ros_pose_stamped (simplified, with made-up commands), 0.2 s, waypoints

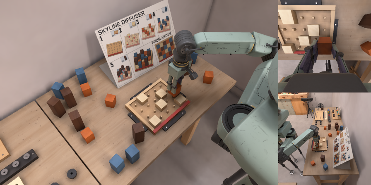R 543 -41 969, 0 0 -100, 8 -100 0, 39. Base. Camera 168 457 1749, 46 -36 -81, -62 -79 0
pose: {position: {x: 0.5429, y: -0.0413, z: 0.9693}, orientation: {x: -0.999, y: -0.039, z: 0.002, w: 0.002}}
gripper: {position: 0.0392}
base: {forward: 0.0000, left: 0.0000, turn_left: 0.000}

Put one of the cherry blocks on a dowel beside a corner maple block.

pose: {position: {x: 0.5429, y: -0.0413, z: 0.9653}, orientation: {x: -0.999, y: -0.039, z: 0.002, w: 0.002}}
gripper: {position: 0.0302}
